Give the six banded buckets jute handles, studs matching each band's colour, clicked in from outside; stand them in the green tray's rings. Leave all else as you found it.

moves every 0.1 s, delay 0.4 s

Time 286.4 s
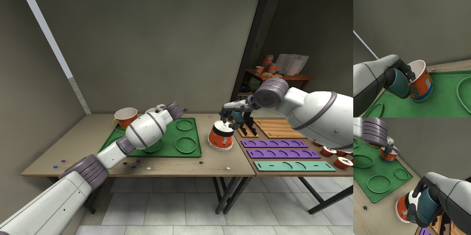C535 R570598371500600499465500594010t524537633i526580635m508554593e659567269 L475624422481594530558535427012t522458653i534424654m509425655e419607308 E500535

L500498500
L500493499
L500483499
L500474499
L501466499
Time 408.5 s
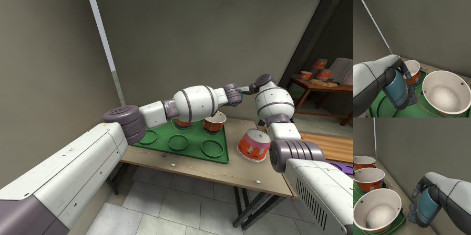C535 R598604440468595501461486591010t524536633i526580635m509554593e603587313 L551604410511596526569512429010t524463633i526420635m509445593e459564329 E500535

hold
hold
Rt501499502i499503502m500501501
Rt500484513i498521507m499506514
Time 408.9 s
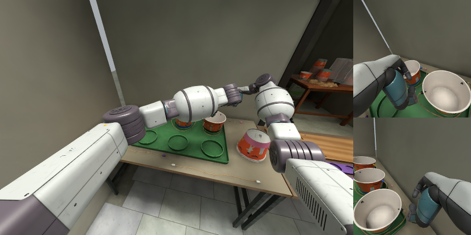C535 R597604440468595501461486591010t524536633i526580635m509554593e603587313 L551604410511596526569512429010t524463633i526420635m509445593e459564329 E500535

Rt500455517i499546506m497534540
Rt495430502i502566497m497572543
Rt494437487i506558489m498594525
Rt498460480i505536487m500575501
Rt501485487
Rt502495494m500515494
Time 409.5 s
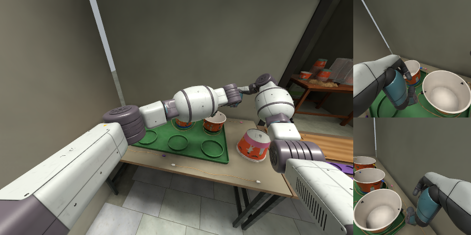C535 R597604440468595501461486591060t524510649i524611643m507569621e603587313 L551604410511596526569512429010t524463633i526420635m509445593e459564329 E500535

hold
Lt500501502i500498503m500500501
Rm500501499 Lt501508510i499488513m499499512
Lt501524519i501471519m498488538
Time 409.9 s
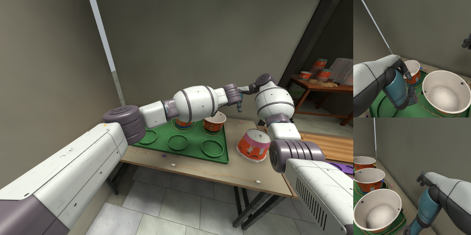C535 R597604440468595501461486591119t521457632i529659630m506657633e603587313 L551604410511596526569512429010t524463633i526420635m509445593e459564329 E500535

Lt501538519i503458515m499454557
Lt499539510i505464506m501428548
Lt498527500i507480499m502444524
Lt497514497i506493499m502467503
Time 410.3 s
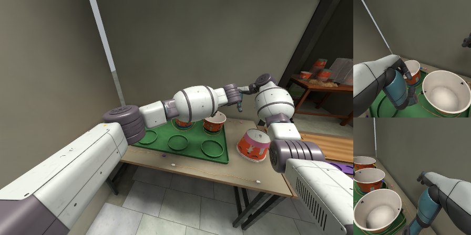C535 R597604440468595501461486591119t521456630i529659630m506660632e603587313 L551604410511596526569512429018t524467639i525413644m508446600e459564329 E500535

Lm501486499
hold
hold
hold
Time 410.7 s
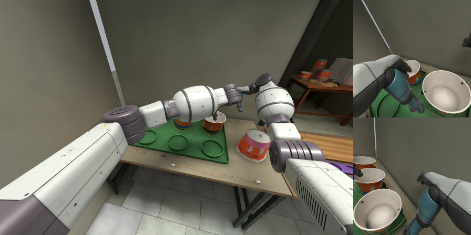C535 R597604440468595501461486591119t521456630i529659630m506661631e603587313 L551604410511596526569512429112t523509653i531373655m508380655e459564329 E500535

hold
hold
hold
hold
R502494495500498499500t500503502i500498503m500497503 L495492496501501496500t500493501i500506501m500503500
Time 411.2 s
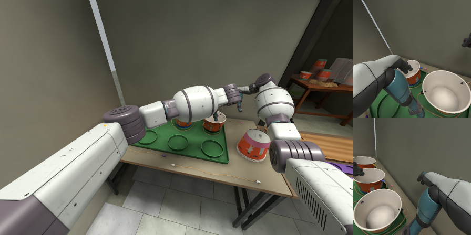C535 R597604440468595501461486591119t521456630i529659630m506661631e603587313 L551604410511596526569512429119t521513652i534370653m509370654e459564329 E500535

R504487487501496497500t500506505i500494506m500494506 L488484492502503492500t500490501i500510501m500507500
R508484473501493495500t500509509i500491509m500490509 L474475484503505485500t500487501i500512501m500510500
R512489459501491493500t500511510i501489510m500489510 L462470475503506479500t500489500i500511500m500511500e423514493
R517497448501490492500t500512509i501489510m500488510 L452471468504506476500t500489500i500510500m500511500e411520484
R519506442501489492500t500510507i500489509m500489509 L449474465504507475500t500489500i500511500m500511500e409525474
R521511439500488492500t500507504i500495504m500495504 L447477463503508474500t500489500i500511500m500511500e410528465
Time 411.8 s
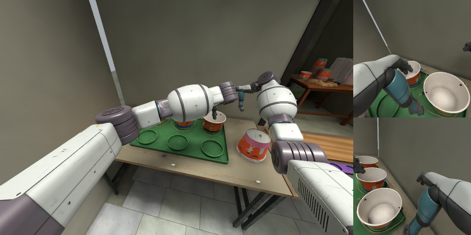C535 R599600434472596500455487588119t521461635i529654635m506655637e605589311 L546598406523593528567506426105t522504653i534380655m509376654e446566329 E500535

R522512437500487492500t500504502i500495503m500496502 L446477463503508474500t500488500i500511500m500511500e412529456
R522512436500487492500t500502501m500498501 L446478463503508474500t500489500i500511500m500511500e416527448
R522511437500488492500t500496498i500494503m500496501 L446477463503508473500t500490500i500511500m500511500e419523440
R521514441500490493500t500493495i500499500m500499500 L446477462502508473500t500491500i500511500m500511500e423518432
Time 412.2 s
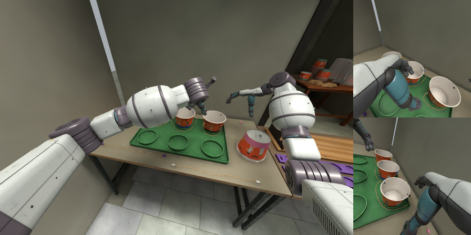C535 R608601411485599500441491580119t521474645i530642646m506642648e617602297 L527585392557577530559488420078t522490653i534394655m509390654e408576319 E500535

R519516448499492495500t500497498e533508452 L446477462502508473500t500492500i500505500m500511500e428511426
R513515463498495497500t500504502i500502499m500501500e529501461 L448477463502508473500t500498500i500505500m500505500e433502422
R508513478498497499500t500510505i500495502m500498501 L449481464502508473500t500498500m500505500e439494421
R504507491t500501500i500501500m500501500 L453488468501507477500i500502500m500501500
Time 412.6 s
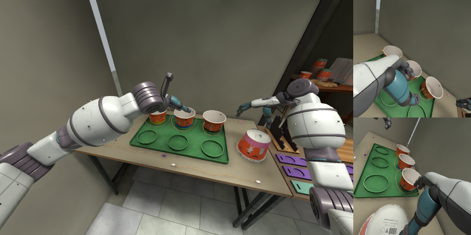C535 R617606385497600501427497569119t522472644i530638649m506639649e630612277 L506575376584548525542473413052t522478653i534407655m509403654e375586294 E500535

Rt500501500i500501500 L458499473500505483500t500489498i499506499m500506499
Rt500507502i500497501m500498501 L471507481501503490500t500499500i500501500m500501500
R500502500t500498499i500501499m500501500 L483513488t500494499i500503499m500503499
Rt500499500i500499500m500499500 L494510494500501498500t499504501i500497501m500499501
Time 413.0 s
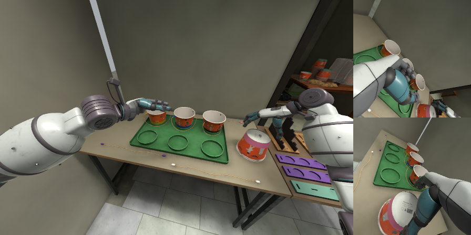C535 R621610374500600501424500565119t522478646i530636649m506639649e638613266 L485565360597515517521464409043t522474653i534412655m509411654e350584263 E500535

Ri500504499m500502500 L498504499i500498500
Rt500499500m500501500
Lt500501500
hold
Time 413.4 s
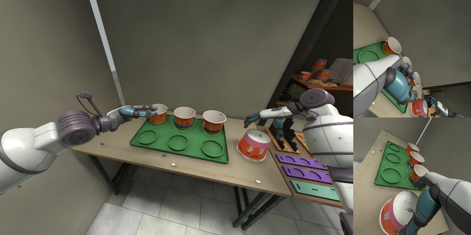C535 R621611374500600500424500565119t522477646i530638648m506640649e638613266 L477568354599506515516463408035t522469653i533414654m509413654e342579248 E500535

hold
R500503500t500503502i500495503m500496502
R500508500500501500500t500505503i500493504m500494503
R500514501i500493504
R500519501501501500500t500505503i500493504m500495503
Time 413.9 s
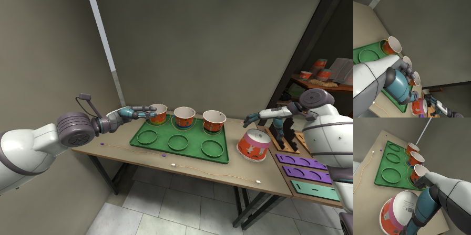C535 R621611374500600500424500565119t521476646i530640648m506641649e638613266 L477568354599505514515463408039t521472653i533412654m509412655e342579248 E500535

R500520500t500504502i500494503m500496503
R500516500500501500500t500504502i500494502m500496502
R500510500t500504502i500494501m500495501
R500505500t500503502i500501500m500494501
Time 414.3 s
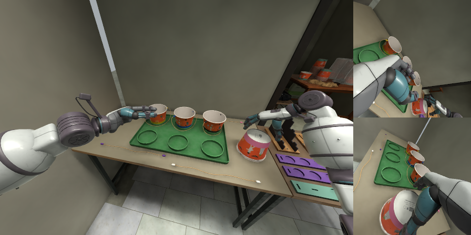C535 R621615374500600500425500566119t521480649i530634652m506635652e637616264 L476568354599505514515463408039t521472653i533412654m509412655e342579248 E500535

R500502500t500501500
Rt500500499m500495501
Rt500501500i500494502m500501500
Rt500505501i500491503m500501500
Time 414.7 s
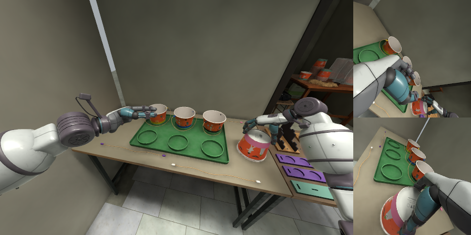C535 R621621374500600500425500567119t521484651i530627654m506630654e636617262 L476568354599505514515463408039t521472653i533412654m509412655e342579248 E500535

Rt500510503i500490503m500500501
Rm500498500
hold
Ri499493502
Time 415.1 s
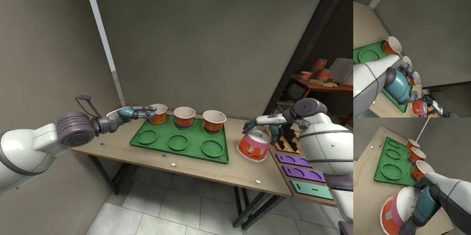C535 R621621374500600500425500567119t521484650i530629654m506627655e636618262 L476568354599505514515463408039t521472653i533412654m509412655e342579248 E500535

hold
R500497500
R500492500
R500481500
R500470500
R501457500
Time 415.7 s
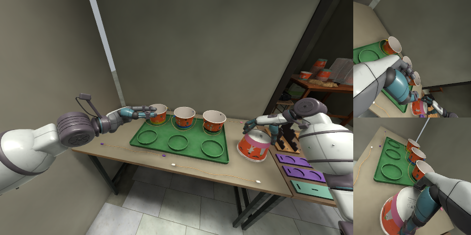C535 R621621374500600500425500567119t521485651i530628654m506626655e636617262 L477568354599505514515463408039t521472653i533412654m509412655e342579248 E500535

R500448500t501513504i500489501m500494500e512472514
R496443500498501501500e518463514
R491445501495504503500e521457513
R478455503489510506500e515460516
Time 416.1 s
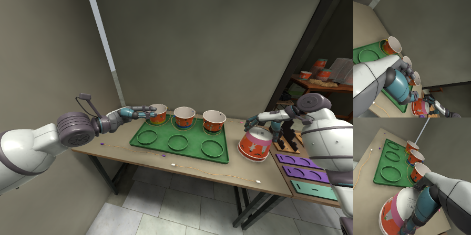C535 R621611374500600500425500567119t521486651i530626655m506626655e638612266 L477568354599505514515463408039t521472653i533412654m509412655e342579248 E500535

R465464504483515510500e510462517
R452475505478519514500e501473520
R447481506476523517500e497481518
R444485506476524520500e491495515
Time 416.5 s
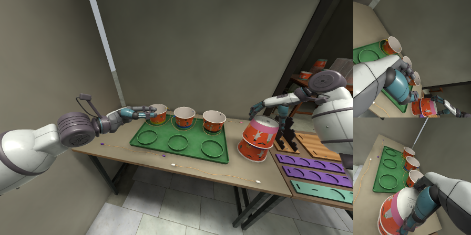C535 R618588374497600495428502570116t522488652i530623654m506624654e646596273 L477568354599505514515463408039t521472653i533412654m509412655e342579248 E500535

R445485504478524522500 L501499500
R444490502480524525500 L506501500
R443495501482524526500t499509502 L512501501
R443502501484524528500 L519501503
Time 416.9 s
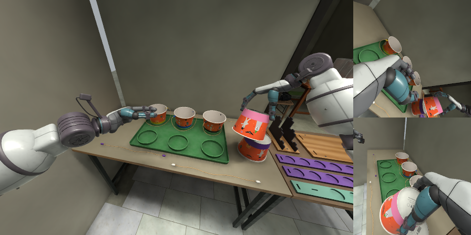C535 R596577375472590467450515585113t522489653i530623654m506624654e645586281 L477568354599505514515463408039t521472653i533412654m509412655e342579248 E500535

R442507500486524529500 L523501503
R441512499489524530500 L519501502
R440512498491524531500 L511500501
R441512497494522528500
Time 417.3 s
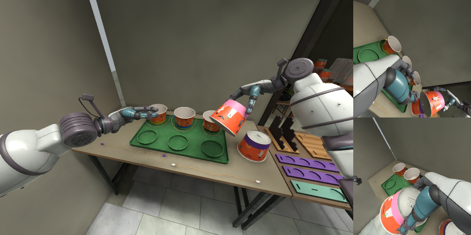C535 R570572376431562462473528592112t522491653i530622654m506623654e637599280 L480569354599505514515463408039t521472653i533412654m509412655e345584252 E500535

R445510497496518524500 L500500500
R459507498498512516500
R474505499499507509500
R488502500500503504500
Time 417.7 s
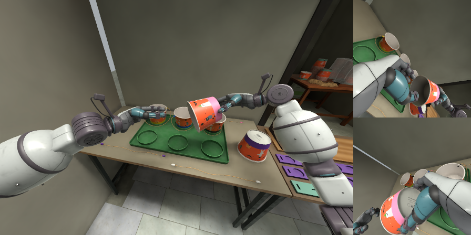C535 R544575376404521483492536593111t521491653i530622655m506623654e626623268 L486569355599505514515463408039t521472653i533412654m509412655e349589256 E500535

hold
hold
hold
hold
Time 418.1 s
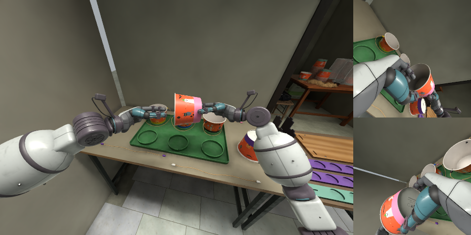C535 R528576376400500498499537593111t521491653i530622655m506623654e616634263 L487569355599505514515463408039t521472653i533412654m509412655e349589257 E500535

hold
Rt501506502m500497501
R500501501
hold
hold
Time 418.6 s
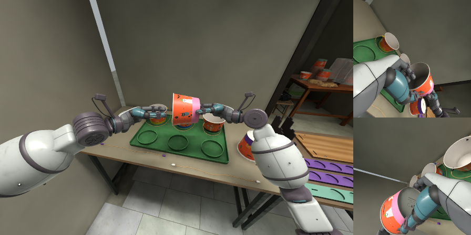C535 R528577376400500498499537593111t521491653i530622655m506623654e616634263 L487569355599505514515463408039t521472653i533412654m509412655e349589257 E500535

hold
L505498504499501501500t500497500i500502500m500504499
L511496507499502502500t500495500i500504500m500506499e507497517
L521496510499503503500e513500526
L526496511499503503500t500496500i500504500m500504500
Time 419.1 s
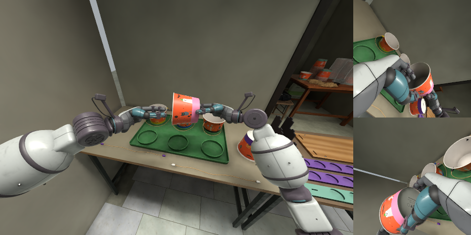C535 R528577376400500498499537593111t521491653i530622655m506622655e616634263 L487569355599505514515463408039t521472653i533412654m509412655e349589257 E500535

L526498508t500496500i500504500m500504500
L521500503i500504500
L512501501t500496500i500504500m500504500
L505500500t500496500i500504500m500504500
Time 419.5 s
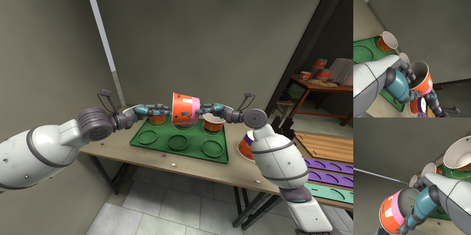C535 R528577376400500498499537593111t521491653i530621655m506622655e616634264 L493568359599508511513463408030t521468653i533416654m509418654e354590267 E500535

Lt500496500i500504500m500504500
Lt500496500i500504500m500504500
R500500500 Lt500496500i500504500m500504500
Lt500496500i500504500m500504500
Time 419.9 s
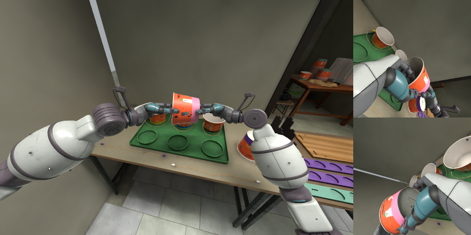C535 R528577376400500498499537593111t521491653i530621655m506622655e616634263 L500568360599509510513462408022t522464653i533421654m509422654e359593272 E500535

Lt500496500i500504500m500504500
Lt500496500i500504500m500504500
Lt500496500i500504500m500504500
Lt499496500i500505500m500504500
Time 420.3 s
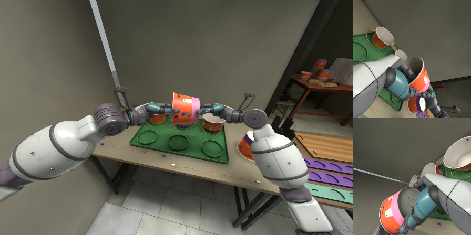C535 R528577376400500498499537593111t521491653i530621655m506622655e616634263 L500568360599509510513462408012t522459653i533425654m509427654e360593272 E500535

Lt499496500i500505500m500504500
Lt500496500i500505500m500504500
Lt500499500i500501500m501500500
Lt501496499i499502499m500501499
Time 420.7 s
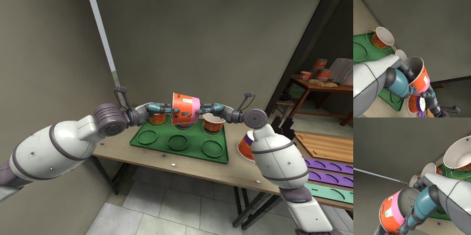C535 R528577376400500498498537593111t521490653i530621655m506622655e616634263 L500568360599509510513462408003t522454653i534430655m509431654e360594272 E500535

Lt501492497i499503498m500502498
R500500500500501500500 Lt501491497i499505498m499504498
hold
Li499506498m499505498
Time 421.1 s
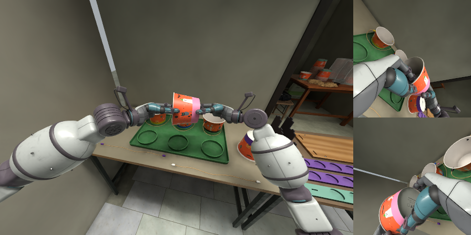C535 R528577376400500498498537593111t521490653i530621655m506622655e616634263 L500568360599509510513462408000t521452654i534432655m509433655e359593272 E500535

Rt500506502i500496501m500499500 Lt500492497
Rt500502501i500498500
Rt500501500i499500500m500501500
Rt500501500i500500501
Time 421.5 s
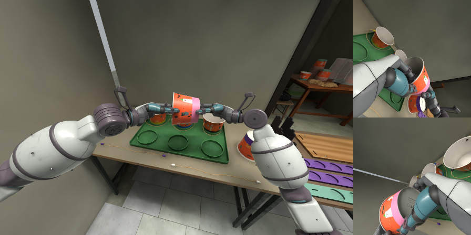C535 R528577376400500499499537593113t521489653i530622655m506622655e616634263 L500568360599509510513462408000t522451653i534433655m509434654e360594272 E500535

Rt500501500i500500501
Rt501500500i500500501m500500501 Lt500495499i499502500m500501500
Rt500498499i500501500m500502500
Rt500494498i500506498m500507499
Rt500490495i500511495m500512496 Lt501494498i500502499
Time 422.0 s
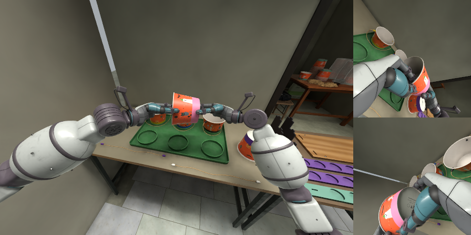C535 R528577376400500499499537593117t521488652i530625655m506625655e616634263 L500568360599509510513462408000t521451653i534434654m509435654e359594272 E500535

Rt500489494i500515492m500515493
Rt500489493i500513492m500512492 Lm500502499
Rt500494496i500507495
Rt500498498
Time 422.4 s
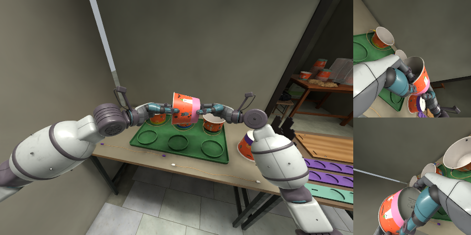C535 R528577376400500499499537593119t521482650i530631653m506632654e616634263 L500568360599509510513462408000t521451653i533434655m509435654e359593272 E500535

hold
hold
hold
R501500500
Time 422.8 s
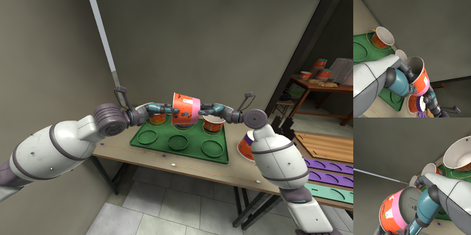C535 R528577376400500499499537593119t521473644i530643645m506643646e616634263 L500568360599509510513462408000t522451653i534433655m509434654e359593272 E500535

R508500500
R516500500
R527501500 L497499500
R535501500500499498500 L492499500500500501500
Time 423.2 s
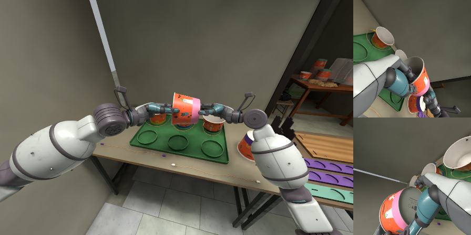C535 R528577376400500499499537593119t521473644i530643645m506644646e616634263 L500568360599509510513462408000t522452653i534433655m509434654e360593272 E500535

R535502500500496493500 L483502501501500505500
R531503500501493486500 L475506504501500511500
R524506500503490478500 L471513509502499520500
R519507500504487471500 L472519513502499528500e491468507
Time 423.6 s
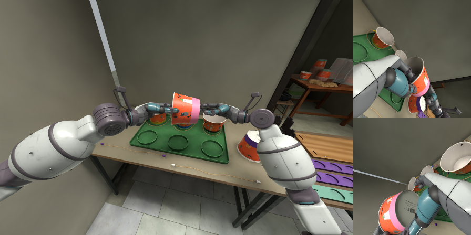C535 R538577376400501499499537593119t521473644i530643645m506644646e621632260 L499568360599510510513462408000t522452653i534433655m509434654e358592271 E500535

R516508500506485467500 L475524516503499534500e499471516
R515508500507485466500 L476526518504498537500t499493498i499504498e506478522
R514509499509485467500 L477528518505498538500e511485525
R513509497511484467500 L478528518506497538500t500492497i499505498m500504498e515488527
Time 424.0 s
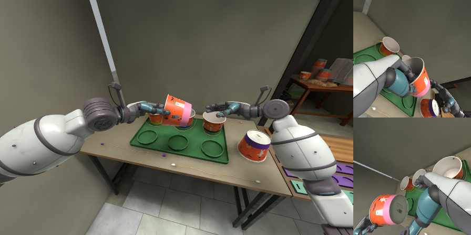C535 R550581376406530486497534594119t521473644i530643645m506644646e633618266 L488574363593536512523469408000t522452653i534433655m509434654e353582270 E500535

R512509496514484468500 L479529518507497538500t500491497e517491527
R512510496515485469500 L480530517507497538500e519494527
R511512495517485470500 L482533516508497537500m499504498e521498526
R511512495518485472500 L483534516509498536500e521503523
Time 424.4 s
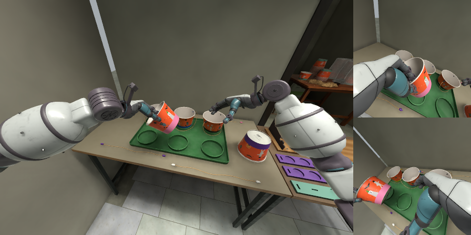C535 R557587375436573474489525596119t521473644i530643645m506644646e640601276 L476588371561577518537493407000t521451653i534433654m509434654e356574279 E500535

R512513494516487476500 L485536514508498531500e518506518
R513513494513490481500 L487536512507498525500e515509513
R511511496509493488500 L490530508505499516500e510509506
R508508497505496494500 L494522505502500508500e505507502
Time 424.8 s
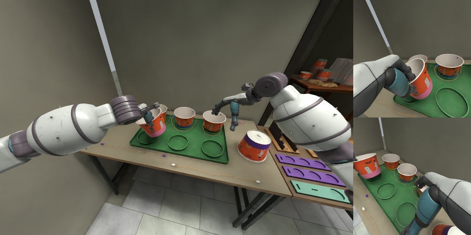C535 R564593373479597486475508596119t521473644i530643645m506644646e644593277 L465602379513595529536523410000t521451653i534433654m509434654e364573289 E500535

R503503499 L497511503501500503500t500493498i499503499
Lt500495498m500504498
R500500500 L500501500
hold
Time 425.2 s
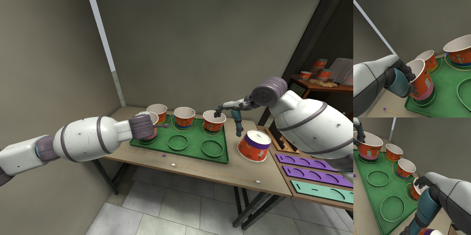C535 R569598372500600500465500594119t521473644i530643645m506644646e648591272 L459614383488593535530537412000t521451653i534434654m509434655e368576292 E500535

hold
hold
Rt500500501i499499501m500498501
Rt500503503i497496503m500481504
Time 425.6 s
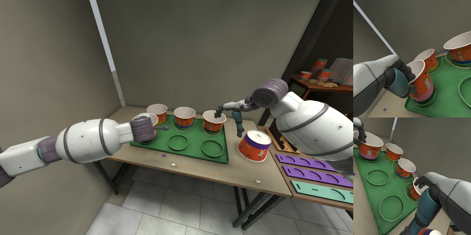C535 R569598372500600500465500594119t521473644i530643645m506644646e649591271 L459615383487593536530538412000t521452653i533433654m509434654e368576292 E500535

Rt501507505i495492505m500437489
Rt500511506i493489506m502419461
Rt501512506i495490505m503435445
Rt500508504i497493503m503470457
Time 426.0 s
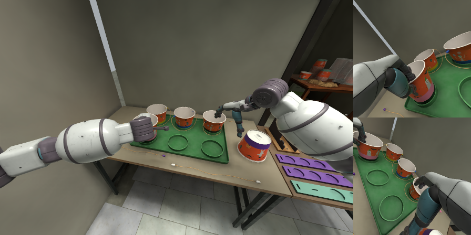C535 R569598372500600500465500594119t521474645i529642646m506639648e649591271 L459615383487593536530538412000t521452653i533433654m509434654e368576292 E500535

Rt500503501
Rm500498494
Rt500499500
Rt500508502i500497501m500500499 L500501500
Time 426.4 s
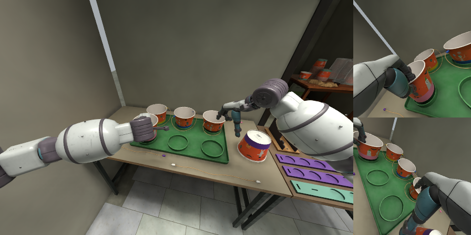C535 R569598372500600500465500594088t522486652i522631652m508556599e649591271 L459615383487593536530538412000t521452653i533433654m509434654e368576292 E500535

Rt500512502i499494502 L498504502
Rt499514501i499491501 L497509503501500500500
Rt500512500i500489501 L496515503
Rt500510500i500489500 L497517502501500500500
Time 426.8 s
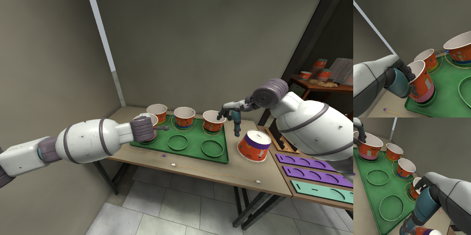C535 R569598372500600500465500594084t522487652i522629653m508554593e649591271 L459615383488593536530538412000t521452653i533433654m509434654e368576292 E500535

Rt500510500 L499516501
Rt500509498i500494499 L500513500
Rt501510492i500493499 L500508500e500501500
Rt502512484i500490496 L500503500e500498501
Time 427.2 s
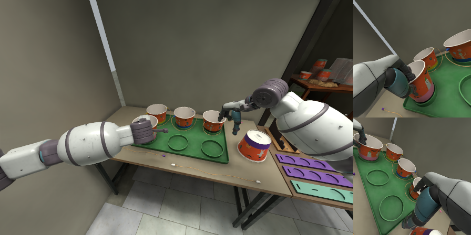C535 R569598372500600500465500594061t522503653i522615656m509554593e649591271 L458621385487592536530539413000t521452653i533433654m509434654e368579290 E500535

Rt502511482i500490491 L500501500
Ri502490486
Rt501506494i503491484
Rt500508498i502491489
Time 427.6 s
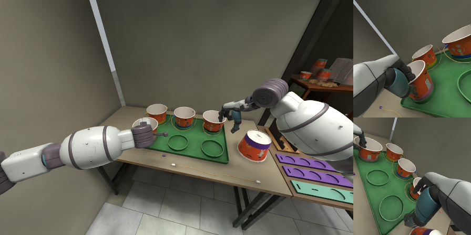C535 R569598372500600500465500594042t523517646i522605654m509554593e649591271 L458625385487592537530539413000t521452653i533433654m509434654e368580290 E500535

Rt500510499i502491495
Ri501490499
Rt500504500i501495500
Rt501500500i500495500
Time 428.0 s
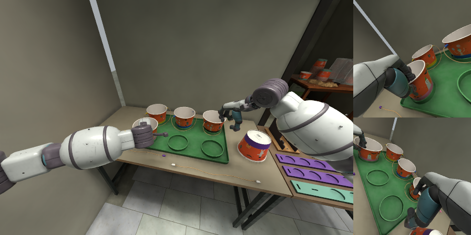C535 R569598372500600500465500594026t524527634i524592636m509554593e649591271 L458625385487592537530539413000t521452653i533433654m509434654e368580290 E500535

Rt500499500i500496500
Rt500500501
Rt499502500i500498500
Rt500500499
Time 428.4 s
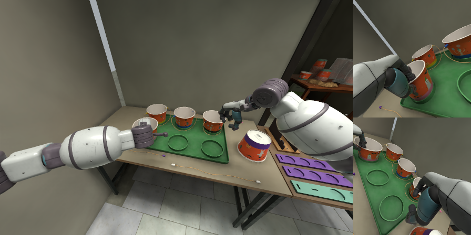C535 R569598372500600500465500594014t524534633i526583635m509554593e649591271 L458625385487592537530539413000t521452653i533433654m509434654e368580290 E500535

Rt500502499i500497499m500500498 Lt500496499i500502499m499503498
Rt500502500i500499500m499500500 Lt500499500i500501500m500501500
Rt500501500i500498499m500500499 Lt500501500i500499500m500499500
Rt500503499i500497499m500500498
Rt500501500i500501500m500500501 Lt500501500i500499500m500499500
Lt500501500i500499500m500499500
